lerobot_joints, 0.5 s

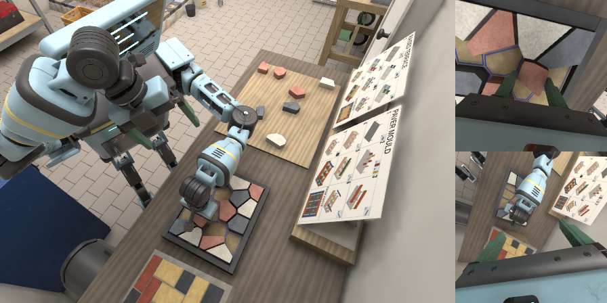R joints 157 8 -77 61 -62 102 -89, 471 12 495, 19 31 -93, 39 85 36, 110. L joints 107 13 -82 86 -99 95 5, 512 14 56, 0 0 -100, -92 -38 0, 56. Torso joints 412. Base. Camera 819 -101 927, -44 34 -83, 62 78 -1
{"right_j1.pos": 157.1, "right_j2.pos": 8.3, "right_j3.pos": -76.9, "right_j4.pos": 60.7, "right_j5.pos": -61.8, "right_j6.pos": 101.9, "right_j7.pos": -89.4, "right_grip.pos": 100, "left_j1.pos": 107.4, "left_j2.pos": 12.9, "left_j3.pos": -81.6, "left_j4.pos": 86.1, "left_j5.pos": -98.9, "left_j6.pos": 95.5, "left_j7.pos": 4.8, "left_grip.pos": 51, "t1.pos": 411.9, "forward.pos": 0.0, "left.pos": 0.0, "turn_left.pos": 0.0}

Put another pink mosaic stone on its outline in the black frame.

{"right_j1.pos": 157.1, "right_j2.pos": 8.3, "right_j3.pos": -76.9, "right_j4.pos": 60.7, "right_j5.pos": -61.8, "right_j6.pos": 101.9, "right_j7.pos": -89.4, "right_grip.pos": 100, "left_j1.pos": 107.3, "left_j2.pos": 12.9, "left_j3.pos": -81.6, "left_j4.pos": 86.0, "left_j5.pos": -98.9, "left_j6.pos": 95.5, "left_j7.pos": 4.7, "left_grip.pos": 65, "t1.pos": 411.9, "forward.pos": 0.0, "left.pos": -0.1, "turn_left.pos": 0.0}
